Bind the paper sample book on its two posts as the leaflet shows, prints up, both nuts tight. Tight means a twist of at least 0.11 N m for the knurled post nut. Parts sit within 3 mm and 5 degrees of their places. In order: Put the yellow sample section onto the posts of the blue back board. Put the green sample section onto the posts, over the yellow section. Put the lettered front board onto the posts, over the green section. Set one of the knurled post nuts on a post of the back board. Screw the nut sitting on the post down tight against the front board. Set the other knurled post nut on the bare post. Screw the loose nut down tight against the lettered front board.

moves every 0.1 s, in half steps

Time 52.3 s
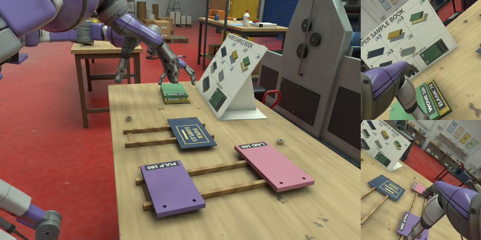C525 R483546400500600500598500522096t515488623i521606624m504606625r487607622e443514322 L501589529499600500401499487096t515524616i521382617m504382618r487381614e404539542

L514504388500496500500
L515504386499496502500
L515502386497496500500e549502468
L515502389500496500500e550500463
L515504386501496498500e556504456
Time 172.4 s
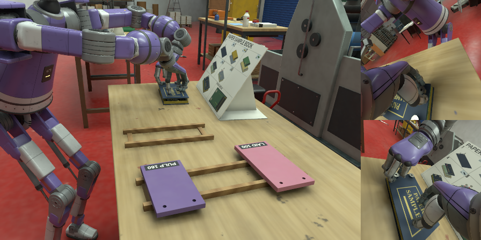C525 R498597537500600499566501575045t515517624i521577625m504577625r488578622e443539457 L485597568500600500565500576024t515474624i524435625m506435625r490457556e448529621

L500500500498390500500i500498500r500503506
Ri500501501 L500502500500392500500i500498501r500502508
L502500500500392498500
L502500500500392498500r500500504
L500500500498400498500
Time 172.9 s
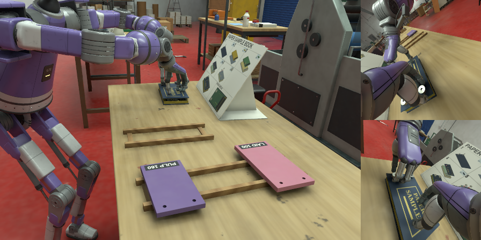C525 R498597537500600500566499575045t515517624i521576625m504577625r488578622e443539456 L485597568500600501473499596026t515474624i524433626m506432625r490460565e427533635

L500500500498410498500e444516522
L500502498498416500500
L500500498500416500500
Rt500500501 L502500500500418500500i500499500
Ri500502500 L502502500500416500500
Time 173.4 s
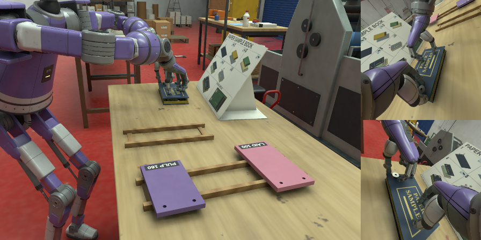C525 R498597537500600501566499575045t515517624i521576626m504577625r488578622e443540456 L485597568499600501414499551027t515474624i524433626m506432625r490460566e418535639

L504500499498412500500
L504500499500406498500
Re500502500 L504500501500400498500e585482463
L504500501500392500500
L504500503500390500500
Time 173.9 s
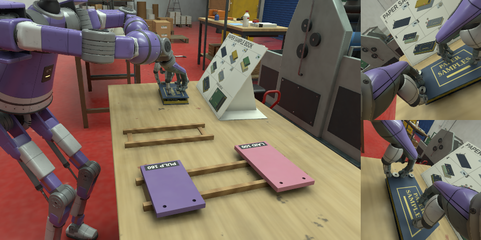C525 R498597537500600500566500575045t515517625i521577625m504577625r488578622e443539456 L485597568500600499407500464027t515474624i524432625m506432625r490460566e435532631

Ri501502500 L500502500502406500500
L502500498502446500500
Rt499499500
hold
hold
Ri500501501 Lt500495500i500505500m500504500
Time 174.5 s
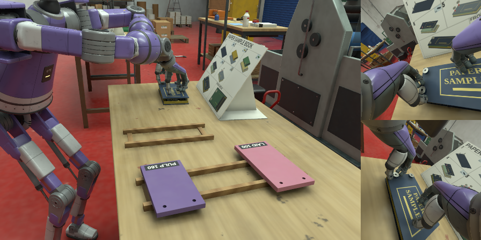C525 R498597537500600500566500575045t515517624i522577625m504577625r488578622e443539456 L485597568500600500424500435027t515474624i524432625m506432625r490460566e447530622

hold
Lt500495500i500506500m500505500
Rt499499500i499502500 Lt500498500i500502500m500502500
Lt501494498i500503499m500502499
Lt501485495i499506497m500505497r500500497
Lt502478492i498510496m500508496
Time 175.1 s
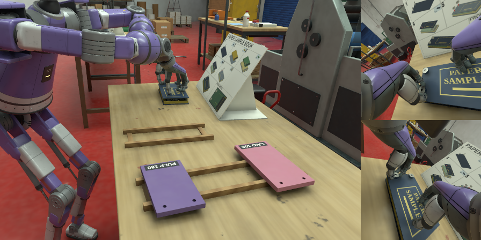C525 R498597537500600500566500575045t515517624i521577625m504577625r488578622e443539456 L485597568500600500424500435015t515469624i524439625m506438624r490460565e447530622

Lt502477491i498510496m500508496r500500497
Rt499498500 L502500502500516500500t503475490i498512496m500509496r500500497
L502500502500558500500t503475490r500500497
L502500502500592500500t503475490i498513496m499510496
L502500502500608500500r500499497
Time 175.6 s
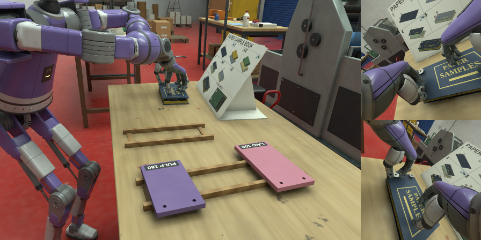C525 R498597537500600500566500575045t515517624i521577625m504577625r488578622e443539456 L485597568499600500406499466013t515467623i523439625m506439624r490460560e437532630

L502500502500610500500t502477492i498512496m499509497
Rt500498500 L502500500500602500500t502479492m500507497r500499497
L502502500500596500500t501481493i499512496m501506498r500499498
Ri501502500 L502502500498590500500t501483494i499511496m501505498
L502500500498586500500t500485495i499510497r500499499
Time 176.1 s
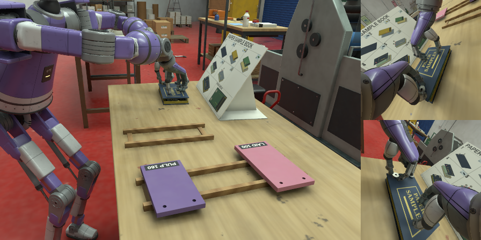C525 R498597537500600500566500575045t515517624i521577625m504577625r488578622e443539456 L485597568499600501416499554013t515467624i523438625m506439624r490458557e419535638

Rt500499501 L500502500498580500500t500486495i499509497m500505498r500499499
Ri500502501 L500502500500584500500
L500500500500586500500i499508497
L500500500500592500500i498509497
L500500500498602500500t502484495m499507497
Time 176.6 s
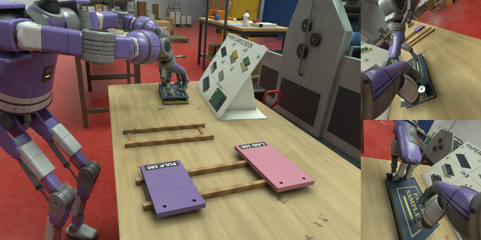C525 R498597537500600500566500575045t515517625i521577626m504577625r488578622e443539456 L485597568500600501477499597014t515467623i524438625m506439624r490457556e425534636

L500500498500610500500t502483494i498510497e584484456
L500500498500612500500t502482494i499511497m500508497
L500500498500610500500t502481493i499512496e586484441
L498500500500612502500t500484495i499511497m500505498
L498500500502610500500t498486496i498508497m500503499r500499500
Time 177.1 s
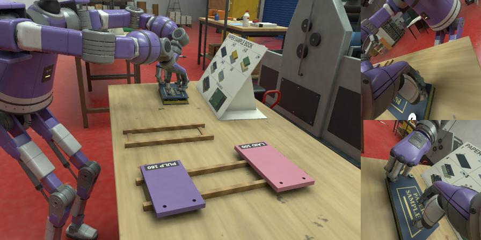C525 R498597537500600500566500575045t515517625i521577626m504577625r488578622e443539456 L485597568500600499570500572012t517467624i524440625m506441624r490457556e447531622

Ri500502500 L498500500502610500500t498485495e563490433
L498500502502610500500t497484495i498508497e552482437
Rt499499499 L500500502502612498500t496484495
L500500502502612498500t494485495e531488454
Ri499502500 L500500502502608500500
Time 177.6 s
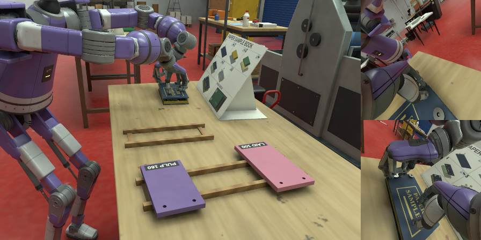C525 R498597537500600500566500575045t515517624i521577625m504577625r488578622e443539456 L485597567500600499598500480011t521467624i523439625m505442624r490456556e460528607

L499500504502584500500t491487495m501501499e514484476
Ri499502500 L501500504500542500500i499508498
L500500500500512498500t490488496i500507498
Rt500500501 L500500498500502498500t490488496i500505499m500504499
Lt493489496
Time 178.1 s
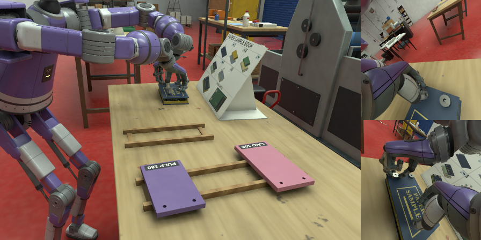C525 R498597537500600500566499575046t515516624i521577625m504576625r488578622e443539456 L485597568500600500584500446011t520467624i524441625m506440624r490456556e462526604

L498502500500498500500t495494498i499502499m500502499
Rm500501501 L498502500500494498500t500501500i499500500m500500499
L498502498500484498500t500501500i499499500m500499500
L498502498498472498500t499502500i500498500m500498500
L500502498498450498500t499502500i500497500m500497500
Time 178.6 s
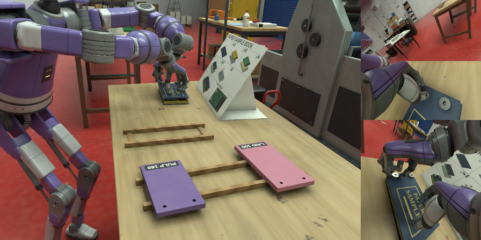C525 R498597537500600500566500575046t515517624i520578625m504577625r488578622e443539456 L485597568500600500589500455015t522469624i524439625m506439624r490456556e462527605

Ri501501500 L502502500500428498500t498503500i500497500m500496500
L502502500500414500500t499503500i500497500e481506529
L502500502500408500500t499502500i500497500
Rm499501500 L502500502500408500500t497502500i500497500m500498501r500502504
Ri500499500 L500502502498410500500t496501500r500501505
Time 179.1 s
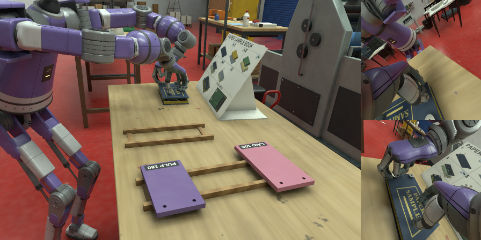C525 R498597537500600500566500575046t515517624i521578625m504577625r488578622e443539456 L485597568500600500596500529023t519472624i524435625m506435624r490457556e455529614

Rt500501500 L502500500498410500500t496501500i500498500r500501505e451504555
Rt500501500i500498500 L502500500500412500500m500499500r500501506
Rt500501500 L500500500500434500500
L500500500500468500500t499501500r500502504
Ri499497500m500501501 Lr500501502
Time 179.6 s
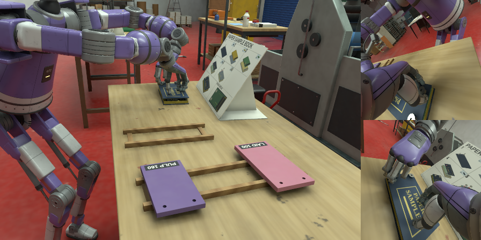C525 R498597537500600500566500575046t515517624i521578625m503577625r488578622e443539456 L485597568500600500559500581026t516473624i524433625m506433625r490459565e445530624

hold
Li500499500
Lt500496500i500504500m500504500
hold
Lt500496500m500504500
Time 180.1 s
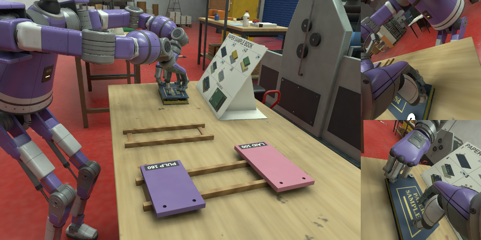C525 R498597537500600500566500575045t515517624i520576625m504577625r488578622e443539456 L485597568500600500559500580020t515471624i524436625m506436625r490460566e445530624

Rm501501500 Lt500496500i500504500m500504500
Ri501499500
Rt500501500 Lt501492498i499503499m500503499r500500499
Lt501483495i499506498m500506497r500500497
Lt502482493i499507497m500507496
Rm500501501 L500500500500526500500t501482494i499508498m500508497r500500497
L500500500500568500500m500508497r500500497e545490458
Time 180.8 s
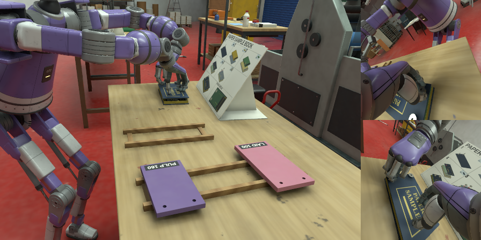C525 R499597537500600500566500575045t515516624i521576625m505577625r488578622e443539456 L485597568500600500570500572013t516467624i524439625m506439624r490460562e446530623

Rm499501501 L500500498500594500500t501482494i499509498m500510497
Ri500500501 L500500500500604500500t500480493i498509497m500509496r500500497
L500500500500606500500t496481493r500499497e545492444
L500500500502604500500t493484494i499508497m500506497
L502500498502604500500t490487495i499506498m500505498r500499498e529486456
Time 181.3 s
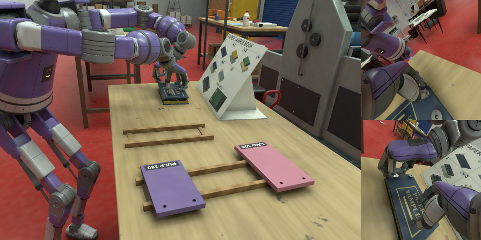C525 R498597537501600501566499575045t515516624i521576626m504577626r488578622e443539456 L485597568500600500599500486009t525465623i523441625m505441624r490459558e459528609

Ri500501500 L502500500502604500500t487489496i500505498m500504498r500499498
Rm500501500 L502500500500578500500t485490497m501503499
Rt500502500i500502500 L501500496500538500500t493491497i500503499m500505498r500499499
Li500501500r499499499
Ri500503500 Lt494492497
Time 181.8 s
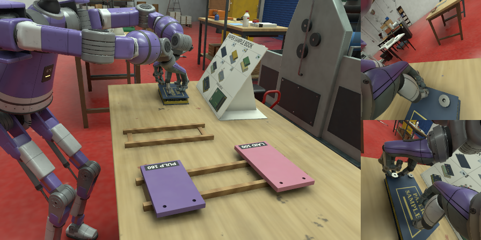C525 R498597537500600500566500575045t515516624i521576625m504577625r488578622e443539456 L485597568500600500583500444007t524463623i523443624m505439625r489457556e462527605

Lt494494498i499501500m501505498
Lt496497499m500502499
Rt500502500i500503500 Lt499500500i500500499m500499500r501500500
Lt499501500i501499500
Ri500503500 Lt499502500i501498500m500498500
Ri500503500 Lt498503500i500497500m500498500
Rt501502500 Lt499504500i500496500m500496500
Lt495512501i500488501m500491500r500502504
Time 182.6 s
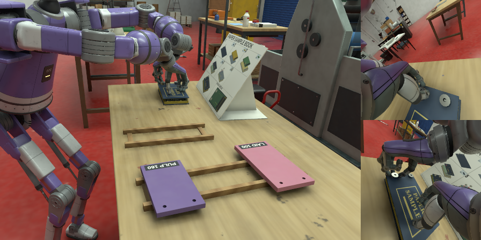C525 R498597537500600500566500575046t515517624i521578625m504577625r488578622e443539456 L485597568500600500583500444015t524467623i524439624m505435625r490457556e462527604

Lt492518501i500484501m501487500r500501505
Ri500501500 Lt493514501i500487501r500501505
Lt495508500r500501506
Rt501503500i500500501 Lr500501505
Lr500501504
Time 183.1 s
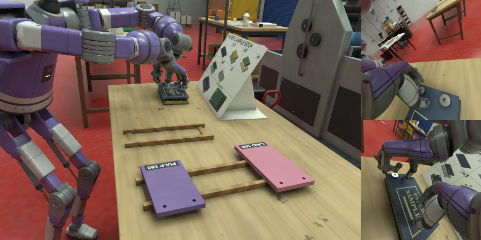C525 R498597537500600500566500575046t515517624i521578625m504577625r488578622e443539456 L485597568500600500583500445044t516483624i524424625m506423625r490460565e462527605

hold
Ri500499500
R500502498t501502500 L502490500t499500500
R500486500m501500500 L502476500
R500454500m500499500 L500448500e495474505
R498418500t500499500e502476498 L498418500e491462507
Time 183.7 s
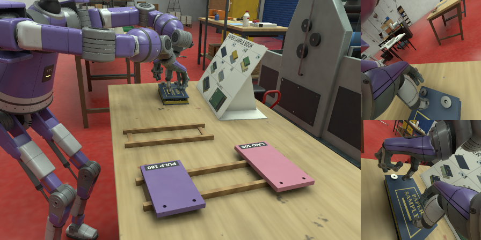C525 R499593537500600500566500575044t516519624i521577626m504578626r488578622e443537456 L485591568500600500583500445045t515483624i524424625m506423625r490460566e461524605

R498398498e499446494 L498400500e489456506
R500396498t499498500 L500398500e488444500
R502410500 L502414500e489438492
R500438502 L500440498e489444490
R500468500 L500468498e493466493
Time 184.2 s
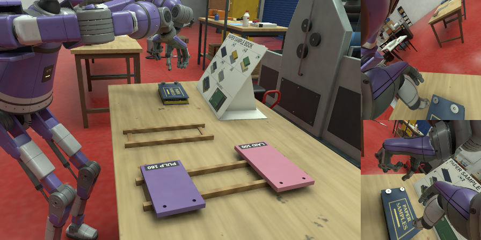C525 R498570537500600500566500575045t515517624i521577626m504577626r488578622e443524456 L485568568501600500583500445045t515483624i524424625m506423625r490460566e458511605

hold
hold
hold
hold
hold
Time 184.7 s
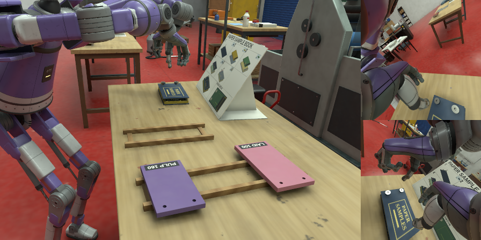C525 R498568537500600500566500575045t515517624i521577626m504577626r488578622e443524456 L485567568500600500583500445045t515483624i524424625m506423625r490460566e458509605

hold
hold
hold
hold
hold
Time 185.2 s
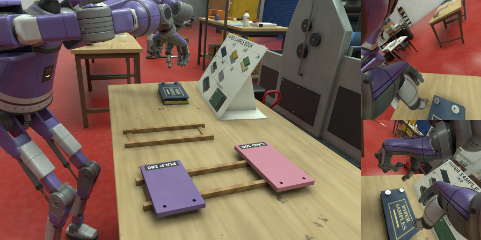C525 R498568537500600500566500575045t515517624i521577626m504577626r488578622e442524456 L485567568500600500583500445045t515483624i524424625m506423625r490460566e458509605

done
